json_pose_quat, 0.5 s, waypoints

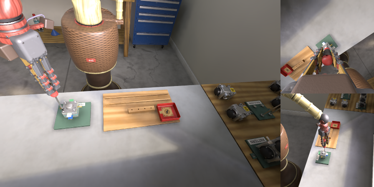R 637 -53 255, 0 -1 -100, -51 -86 1, 30. Camera 952 172 601, -61 17 -77, 12 98 13
{"arm": {"position": [0.637, -0.053, 0.255], "rotation": [0.005, 0.964, -0.265, 0.000], "gripper": 0.030}}

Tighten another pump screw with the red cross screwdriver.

{"arm": {"position": [0.635, -0.051, 0.255], "rotation": [0.008, 0.941, 0.338, 0.004], "gripper": 0.022}}
